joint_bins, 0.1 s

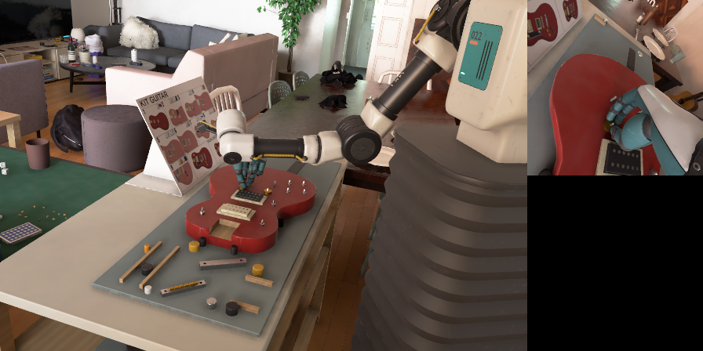R joints 23 10 66 -22 -110 121, 406 -412 69, 0 -1 -100, -64 -77 1, 4, tips 8 40 121, 24 58 124, 6 60 124, -10 43 57, -22 42 52. Torso joints 444. Base. Camera 611 739 604, -20 -90 -40, -98 18 9

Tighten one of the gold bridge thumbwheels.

125 128 132 126 131 121 71 128 124 128 128 130 128 128 131 128 128 128 128 128 127 130 128 128 128 128
